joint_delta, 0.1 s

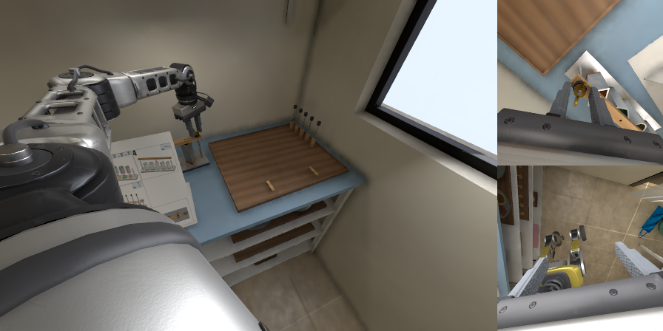R joints -4 131 43 131 -37 86 -124, 249 -205 406, 0 0 -100, 0 -100 0, 110. L joints 77 77 -84 58 -89 82 -98, 398 622 154, 0 0 -100, -98 -19 0, 30. Torso joints 463. Base. Head 43 44. Camera 100 56 541, 53 49 -69, 68 -73 0

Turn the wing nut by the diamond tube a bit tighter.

L496500505500499500377500 B500500500
